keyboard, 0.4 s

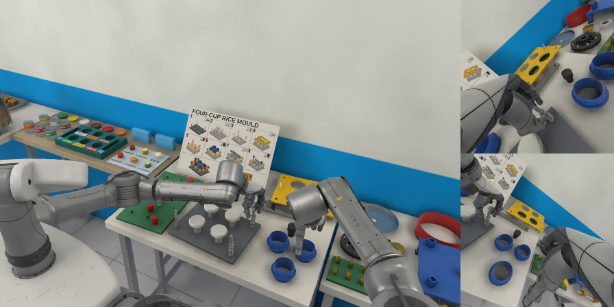R 226 703 704, 0 100 0, 51 0 86, 104, tips 9 -10 133, 25 112 135, 7 113 135, -11 113 131. L 101 807 931, 0 100 0, -71 0 -70, 28, tips 15 -29 134, 26 -73 135, 7 -72 135, -11 -45 64. Base. Camera 893, 1 52 85, 100 -3 0

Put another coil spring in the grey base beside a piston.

L> a16 r36 w10 q1 z3 ring 0 2 4
